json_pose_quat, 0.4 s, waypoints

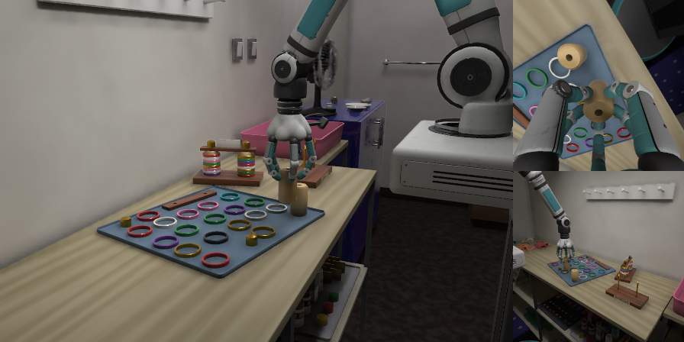R 448 -34 138, 0 0 -100, 0 100 0, 39, tips 0 -27 145, 26 -9 145, 16 23 145, -16 23 145, -26 -8 145. Base. Camera 35 965 443, 43 -86 -27, -89 -45 0
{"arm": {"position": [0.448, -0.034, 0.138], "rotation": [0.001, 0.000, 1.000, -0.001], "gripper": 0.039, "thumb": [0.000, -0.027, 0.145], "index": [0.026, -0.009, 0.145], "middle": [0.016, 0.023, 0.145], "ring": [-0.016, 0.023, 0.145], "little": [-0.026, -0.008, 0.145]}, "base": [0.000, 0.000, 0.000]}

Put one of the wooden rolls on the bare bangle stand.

{"arm": {"position": [0.467, -0.110, 0.201], "rotation": [0.000, 0.000, 1.000, 0.000], "gripper": 0.024, "thumb": [0.000, -0.008, 0.135], "index": [-0.001, 0.000, 0.130], "middle": [0.000, 0.000, 0.131], "ring": [0.001, 0.000, 0.129], "little": [-0.001, 0.000, 0.131]}}
